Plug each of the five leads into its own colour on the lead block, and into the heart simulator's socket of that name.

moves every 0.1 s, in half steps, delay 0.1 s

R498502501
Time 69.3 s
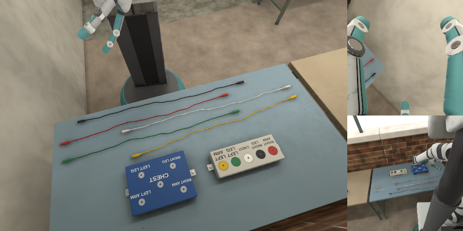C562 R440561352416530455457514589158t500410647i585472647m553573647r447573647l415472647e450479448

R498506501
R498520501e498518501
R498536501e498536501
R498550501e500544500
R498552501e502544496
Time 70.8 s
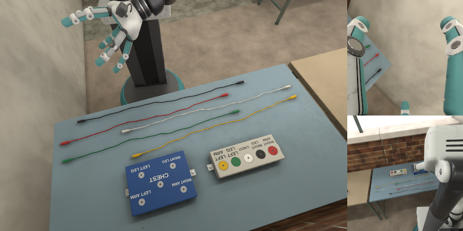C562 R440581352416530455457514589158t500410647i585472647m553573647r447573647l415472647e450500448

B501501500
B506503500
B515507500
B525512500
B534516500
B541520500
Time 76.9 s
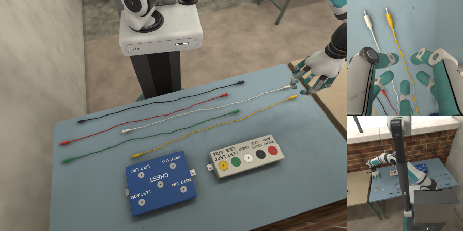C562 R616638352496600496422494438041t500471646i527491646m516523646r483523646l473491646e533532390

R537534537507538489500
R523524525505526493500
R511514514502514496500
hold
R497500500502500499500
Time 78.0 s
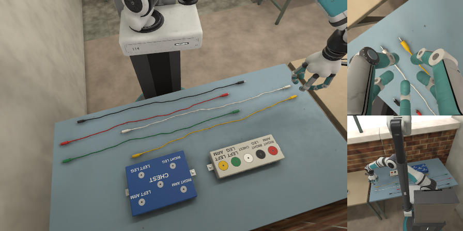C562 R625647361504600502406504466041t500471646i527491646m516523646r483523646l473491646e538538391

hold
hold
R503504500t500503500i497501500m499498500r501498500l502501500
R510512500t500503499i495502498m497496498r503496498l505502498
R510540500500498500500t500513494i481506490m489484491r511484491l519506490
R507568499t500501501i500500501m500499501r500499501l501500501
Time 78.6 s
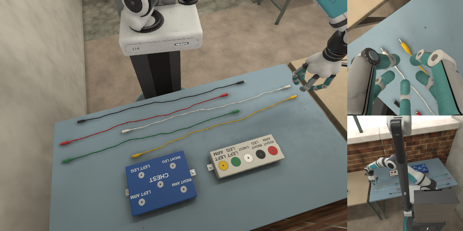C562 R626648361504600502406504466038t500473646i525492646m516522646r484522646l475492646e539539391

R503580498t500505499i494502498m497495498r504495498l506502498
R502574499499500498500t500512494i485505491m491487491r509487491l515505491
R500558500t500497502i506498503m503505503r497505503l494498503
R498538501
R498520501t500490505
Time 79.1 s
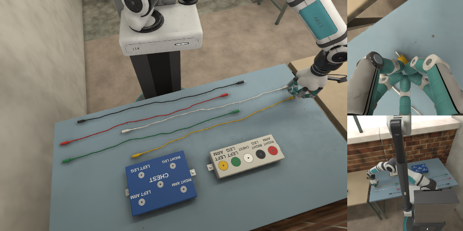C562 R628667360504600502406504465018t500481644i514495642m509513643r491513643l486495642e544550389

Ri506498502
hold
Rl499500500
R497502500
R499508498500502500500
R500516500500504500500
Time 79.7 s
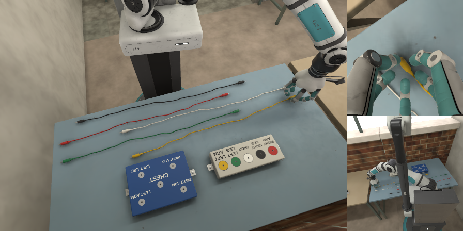C562 R628668360504600501406504465035t500475647i524492647m515521647r485521647l476492647e544551389

R500516500
R498512501
R498510501
hold
R497506500
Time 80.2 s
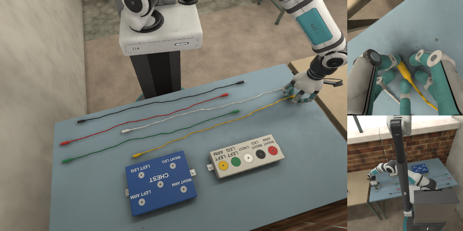C562 R628671360504600501406504466035t500474647i524492647m515521647r485521647l476492647e545553389

hold
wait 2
Rm501500500
Rt500500499
R498504501
Ri497501500m498497500r502497500l504501500
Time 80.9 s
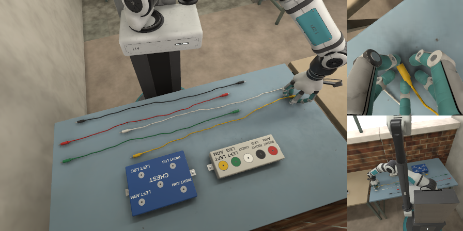C562 R628672360504600501406504466035t500474647i524492647m515521647r485521647l476492647e545554389

Rt500499500i495502500m497496500r503496500l505502500
Rm497496500r503496500l505502500
Ri495502500m497496500r503496500l505502500
Ri495502500m497496500r503496500l505502500
Ri495502500m497496500r503496500l506502500
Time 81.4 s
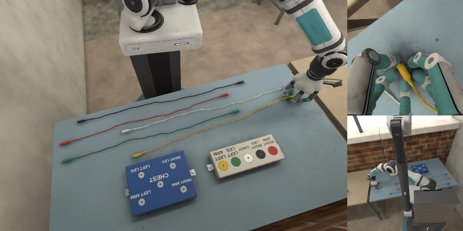C562 R628672360504600501406504466029t500473646i519494647m512517647r488517647l481494647e545554389

Ri495502500m497496500r503496500l506502500
Ri495502500m500500499r500500499l506502500
Ri494502499m500501499l506502499
Ri494502499r499501499l501500498
Ri498500498m498498499r502498499l504501498
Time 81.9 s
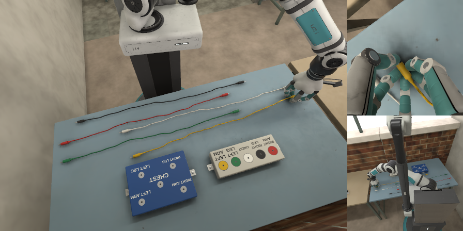C562 R628672360504600501406504466026t500473646i513496647m511515647r489515647l487496648e545554389

R497504500
R497498500
R497486500r501498500
R497482500
Rr501498499
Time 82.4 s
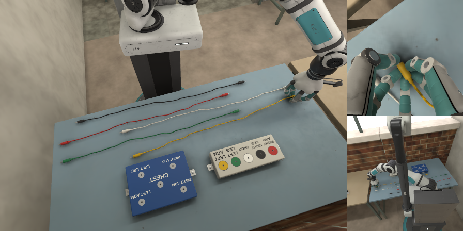C562 R628671360504600501406504466025t500473646i513496646m511514646r490514647l488496648e545553389

R498498501
hold
hold
hold
R497492500t500506498i490503495m493492495r506492495l511503494
R496484498499500498500t500514493i479507486m487483487r513483487l522507484
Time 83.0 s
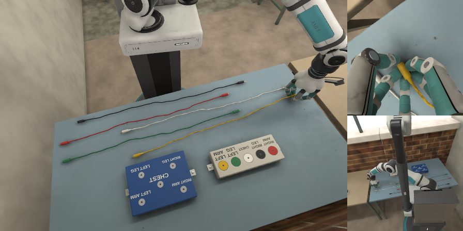C562 R628669360504600501406504466025t500473646i513496646m511514646r490513646l488496648e545552389

R495476497498502497500t500522488i469510476m481475478r519475478l532510474
R491470495498502494500t500521488i468509474m481476477r519476478l533510472
R476454483497502492500i467508473m483477479r517479479
R457440468495504494500t500513492i468508474r517480480l531511473
R440438453493506495500
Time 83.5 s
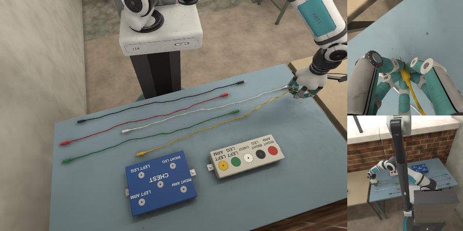C562 R627663359507600500406507467010t500482642i512498645m507509643r493507643l490496646e541544389

R427446443495508497500r517481480
R420456438496510498500t500513493l531512473
R418464435494510499500
R420474434494510502500
R417478433495510504500i467507474m484479480r517481481
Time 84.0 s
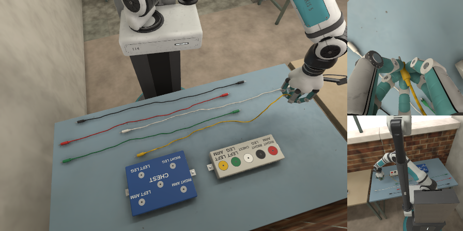C562 R607648343511599494404509474009t500482643i512498645m507508643r493507643l490496646e527527386

R416482432497510505500
R416484432495510507500
R416490432496510508500t500512493i467507473r518482481
R416494432496510508500
R416496432497510510500
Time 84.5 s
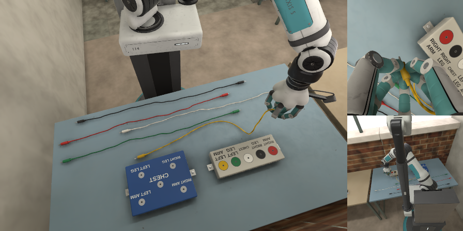C562 R585643324506599489402504483010t500482643i512498645m507508643r493507643l490496646e516520380

R416498432499510511500
R416502432499510511500i466507472l532512472
R416504432500510513500
R417508430501510514500
R417512430502510516500
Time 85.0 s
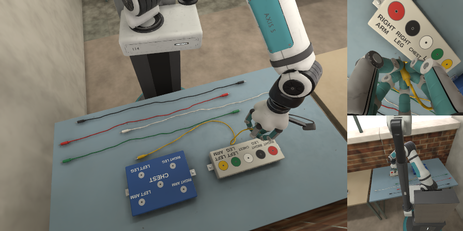C562 R562643305495599488400494492010t500482643i512498645m507508643r493507643l490496646e509520372

R417520430504510518500
R420524434505510519500
R430532443507510522500i465506471m485479481r518483482
R444538455509508521500
R465538472508506517500
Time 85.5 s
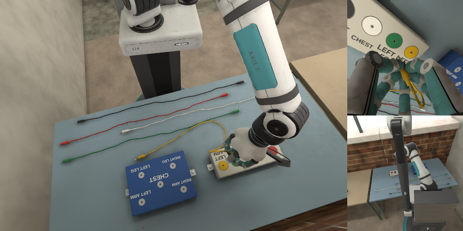C562 R541648287478597495402478501010t500482643i511497645m507508643r493507643l490497646e507530360

R482530486507502512500
R495516497
R497506500501500502500t500511494i465506470l532513471
R498500501
hold
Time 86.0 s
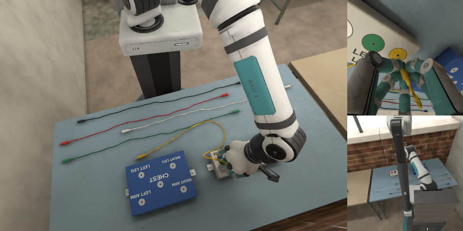C562 R536654283469595501405469502010t500482643i511497645m507508643r493508643l490497646e509539353

hold
hold
R500500503i464506469
hold
hold
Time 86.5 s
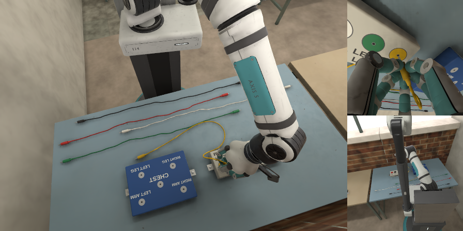C562 R536654283469595501405469502010t500482643i511497645m507508643r494508643l490497646e509539353

hold
R500502503499494508500
R501502504498488517500i464506468m485480482r517484483l533512470
R502504506496484521500
R501502504496482524500
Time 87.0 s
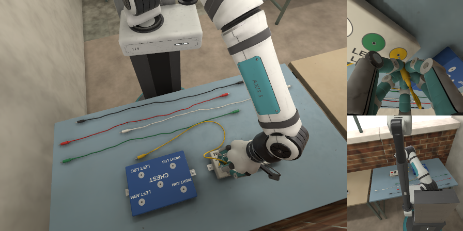C562 R536654283463593499407463498009t500482643i511497645m507508643r494508643l490497646e511540354

R502504506498482527500
R501504504498482527500
R501504504500484526500
R501504504500486523500i463506467
R500510503500492513500
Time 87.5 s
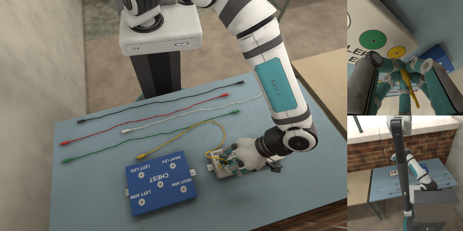C562 R536655284444582490419443485009t500482643i511497645m507508643r494508643l490497646e518546355

R498514501
R498516501
R500516503
R500514503
R498512501
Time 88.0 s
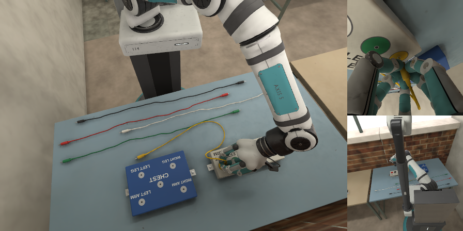C562 R536658284439579488424438482009t500482643i511497645m507508643r494508643l490497646e520550355

R497510502500498500500
R497508502t500510495i463506466r516484484l534511469
R497508502500500500500
hold
hold
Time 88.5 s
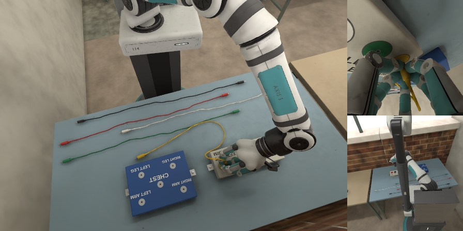C562 R536659284439578487424438482009t500482643i511497645m507508643r494508643l490497646e521551355

Rt500508496i469505476m489485488r512487489l527509478
Rt500503499i488502494m496494497r504496497l510503494
Rt500499500i499500500m500499500r500500499l501500500
Ri500499500m500500499r500500499l499500500
Rt500499500i500499499m500500499r500500499
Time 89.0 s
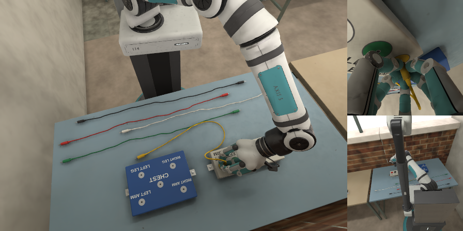C562 R536659284439578487424438482013t500481643i513498646m507510645r493510644l489497647e521551355

Rt500499500i500499499m500500499l500500499
Rt500498500i501499499m501501499r500501500l499499499
Rt500497500
Ri500499499
Rt500498500
R498498501500500497500t500500501
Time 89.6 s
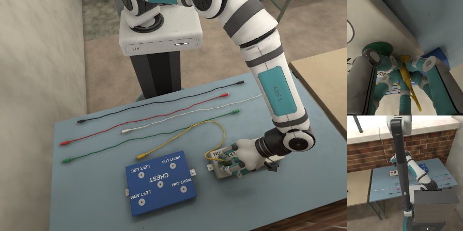C562 R536660284439578487424438482016t500478643i515497645m509511643r493511644l487496646e521551355

R497494500504500482500t500501500
R497488500507500464500
R494482499509500457500
R494484499508500455500t500502500
R494486499508500455500t500503500
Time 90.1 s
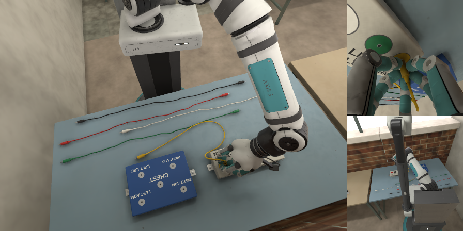C562 R536658284457590491413456479016t500479643i515496645m509511643r493511644l487496646e514542355

R494486499509500457500t500494504i504498502m503505503r496505503l494498501
R494488499511500456500t500497504
R494488499509500457500t500500503i502499502m501503503r497503503l497499501
R494492499505500473500t500504500i497501500m498498501r501498501l503501500
Rt500506500i495501500r503496500
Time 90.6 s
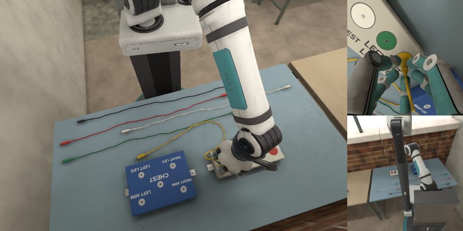C562 R537655284496600499403496477024t500477647i518495647m511516646r489515647l482494646e501530355

R500502503t500506500i494502500m497495500r504495500l505502500
Rt500505500i495501500m497495500r504495500l505501500
Rt500506500i494502500m497495500r503495500l505501500
Rt500506500i494502500m496495500r504495500l505502500
Rt500506500i493502501m496495499r504495501l505502500
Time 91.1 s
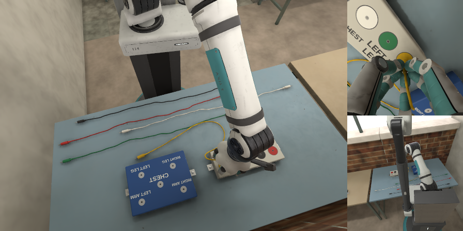C562 R537654284500600500403500477010t500486647i511496647m508510647r493510648l488496647e500530355

Rt500507499i498501498m495493501r501498498l506502500
Rt500508499m494492500l501500499
Rt500503498i497501497m494492498r502498497l503501497
R498510504t500508495i485505496m491488492r509488496l513504493
R498516504m492488492r510487496
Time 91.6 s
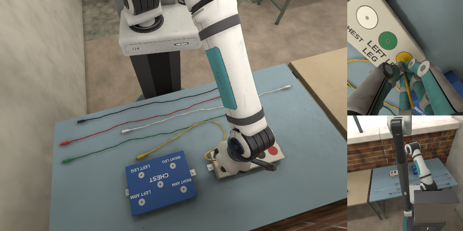C562 R537654283500600500403500477003t500490649i509497647m505507651r494508648l490497648e499529355

R498522504t500510495i485506495m492488492r510487495l515505494
R498530504t500512493i484506491m491487491r511487492l516506491
R497536505t500513493i482507490m490487491r511486491l517507490
R498534504t500514492i481508489m490485489r512485489l519508489
R499536506i480508488m489484489r514484488l520508488
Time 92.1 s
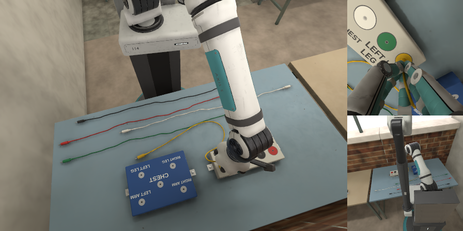C562 R537655283500600499403500477000t500489648i507496651m503505650r494505650l490496649e500530355

Rt500515491i479508487m488483488r514483487l521508487
Rt500516491i477509486m488482487r515482486l523509486
Rt500517490i476509485m487481486r516481485l524509485
R499532506t500518489i475510484m486480484r517480484l525509483
R498516504i474510483m485479483r518479483l526510482
R498502501
R498498501t500511492i483507488m491486488r511486489l517506488
